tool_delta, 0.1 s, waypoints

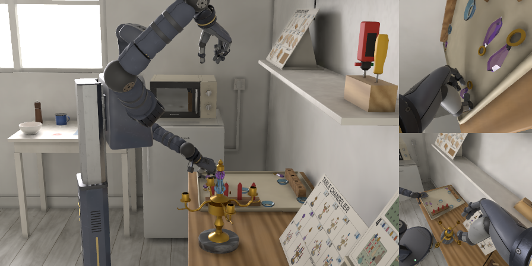R 34 143 1410, -19 94 28, 83 0 56, 38, tips 15 21 124, 24 73 125, 7 73 125, -10 40 66, -22 39 59. L 52 818 2136, -1 86 51, -100 -1 1, 11, tips 17 -28 106, 18 -66 108, 6 -43 74, -10 -40 66, -21 -39 59. Base. Camera 829, 0 26 97, 100 -1 0

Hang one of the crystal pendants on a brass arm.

R501501500500500500501t499500500i500500500r500500500l500500500 L502500503500500500501t500501500i500500500m500500500r500500500l501500500 B500500500
